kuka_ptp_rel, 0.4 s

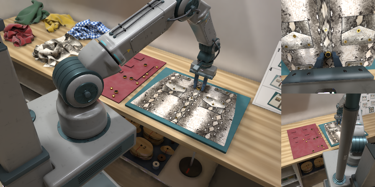R joints 13 58 10 81 -13 43 -9, 659 -66 36, 0 0 -100, -19 98 0, 29. Torso joints 522. Base. Camera -211 -485 712, 58 53 -62, 70 -72 4

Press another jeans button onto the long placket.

PTP_REL {A1 -1.43, A2 -6.94, A3 0.09, A4 8.73, A5 0.55, A6 -1.81, A7 2.36}
